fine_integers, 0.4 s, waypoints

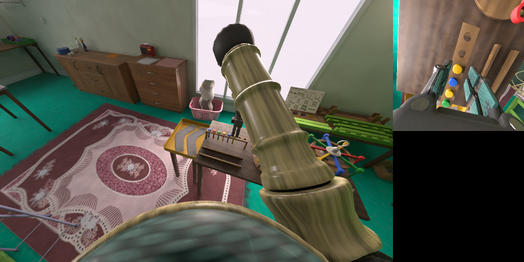R 762 -393 149, 0 -1 -100, -88 47 -1, 38. Base. Head -8 46. Camera 132 -12 870, 69 -9 -72, -14 -99 0
76189,-39350,14926,16204,-26889,150,3829,0,0,0,-1380,8042

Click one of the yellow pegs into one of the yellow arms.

75996,-39365,14085,16150,-26947,114,3829,12,0,11,-1355,8048
